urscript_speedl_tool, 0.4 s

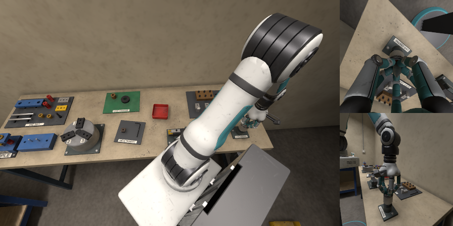R 425 720 434, 1 100 1, -98 0 19, 18, tips 0 -18 145, 15 -4 144, 10 14 144, -10 13 144, -14 -4 144. Camera 842, 0 82 57, 100 0 0

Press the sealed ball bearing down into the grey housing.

speedl(in_tool([-0.006, -0.003, -0.063, 0.00, 0.00, 0.00]), a=5)
rq_move(157)
set_thumb([0.000, -0.077, 0.012])
set_index([0.081, -0.026, 0.017])
set_middle([0.051, 0.068, 0.017])
set_ring([-0.051, 0.069, 0.016])
set_little([-0.080, -0.026, 0.016])
